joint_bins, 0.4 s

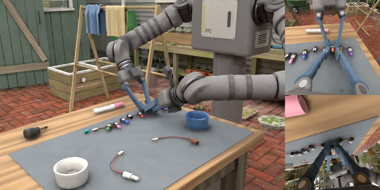R joints 55 34 -65 98 -116 78 123, 510 -5 25, -3 63 -78, -100 3 6, 13. L joints 49 41 -63 93 -84 63 -94, 513 31 32, -4 -87 -50, -98 14 -15, 17. Camera 1171 809 413, -59 -74 -31, -78 63 -2

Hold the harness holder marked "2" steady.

157 114 100 126 98 159 150 0 129 135 131 130 132 134 123 36
